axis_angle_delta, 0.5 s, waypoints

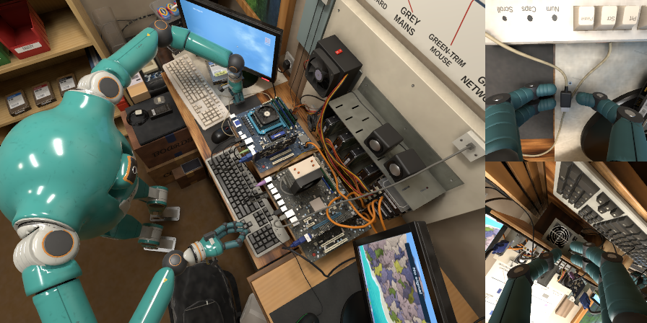R 524 -139 892, 83 48 -29, -54 57 -61, 12, tips 0 -15 145, 12 14 147, -12 14 147. L 467 507 767, -3 5 -100, -49 87 6, 26, tips 0 22 130, 12 -21 131, -12 -21 131. Base. Camera 517 -288 1776, 0 42 -91, 100 4 2

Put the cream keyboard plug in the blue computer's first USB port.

right position: 0.0 0.0 0.0; gripper: 1.3; thumb: 0.0 0.0 0.0; index: 0.0 0.0 0.0; middle: 0.0 0.0 0.0
left position: 0.0 -0.1 -0.6; rotation: -0.39 -0.24 -0.89 0.2; gripper: 2.6; thumb: 0.0 0.0 0.0; index: 0.0 0.0 0.0; middle: 0.0 0.0 0.0
base: -0.1 0.0 0.0
